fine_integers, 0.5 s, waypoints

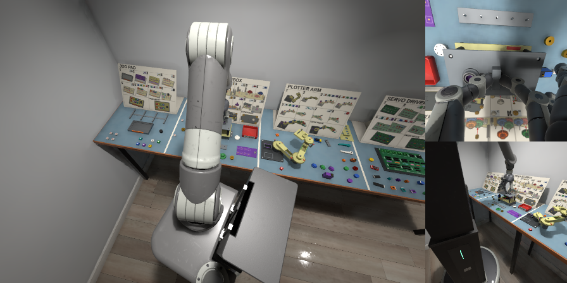R 241 -522 129, 7 2 -100, 97 25 7, 9, tips 0 -17 175, 30 107 170, 0 15 177, -30 107 170. Base. Head -64 56. Camera -29 92 874, 25 -50 -83, -90 -44 0
24077,-52210,12863,18957,24522,840,875,0,-1713,17463,3035,10713,16983,0,1492,17676,-3034,10668,17047,0,0,0,-11175,9757

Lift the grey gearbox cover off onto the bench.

24084,-52245,14605,18967,24527,855,0,0,1274,15858,3034,9688,17533,0,-2876,14851,-3034,9696,17570,10,-14,-1,-11172,9757
